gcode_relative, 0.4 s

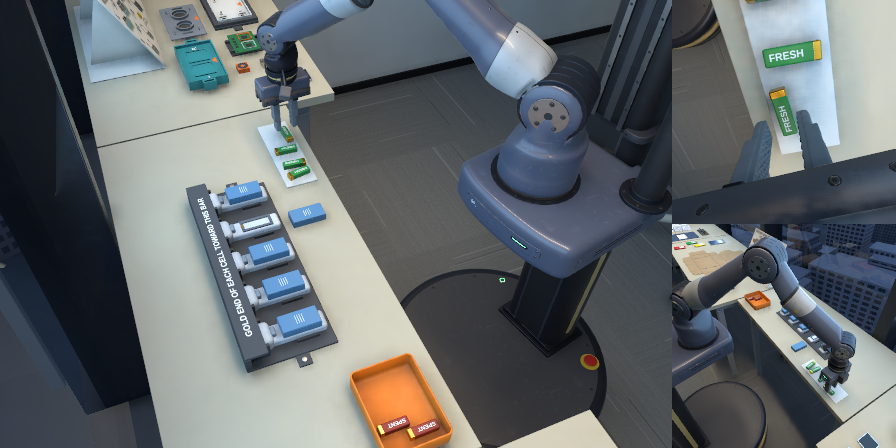R 314 -498 40, 0 1 -100, 99 -13 -1, 27. Base. Camera 863 532 933, -38 -57 -73, -83 55 0

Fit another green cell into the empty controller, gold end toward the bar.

G91 G1 X1.2 Y0.8 Z0.2
